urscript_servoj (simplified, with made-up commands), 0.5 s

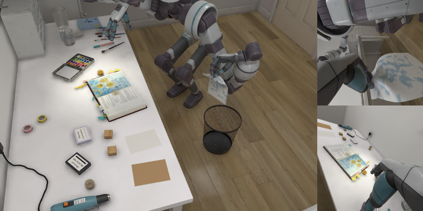R joints 151 33 -69 121 -102 107 -97, 670 -5 930, 0 0 -100, 100 0 0, 119, tips 21 -14 152, 30 130 154, 6 130 155. L joints 38 29 77 136 120 -115 -92, 389 481 739, 82 -11 -57, 13 99 0, 0, tips 21 -48 154, 30 -65 156, 9 -60 154. Torso joints 90. Camera 1570 1159 1773, -52 -49 -70, -69 72 0
right: servoj([2.6315, 0.5746, -1.1966, 2.1122, -1.7783, 1.8638, -1.6953])
right: rq_move(0)
right: set_thumb([0.021, -0.014, 0.152])
right: set_index([0.030, 0.130, 0.154])
right: set_middle([0.006, 0.130, 0.155])
left: servoj([0.6656, 0.5082, 1.3485, 2.3682, 2.0901, -2.0140, -1.6095])
left: rq_move(255)
left: set_thumb([0.021, -0.048, 0.154])
left: set_index([0.030, -0.065, 0.156])
left: set_middle([0.009, -0.060, 0.154])
set_torso([0.090])

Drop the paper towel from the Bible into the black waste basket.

right: servoj([2.6301, 0.5740, -1.1983, 2.1126, -1.7802, 1.8633, -1.6953])
left: servoj([0.3027, 0.3555, 1.4389, 2.2620, 2.0889, -1.9589, -2.0353])
left: rq_move(254)
left: set_thumb([0.025, -0.085, 0.137])
left: set_index([0.028, -0.039, 0.144])
left: set_middle([0.007, -0.049, 0.148])
set_torso([0.091])
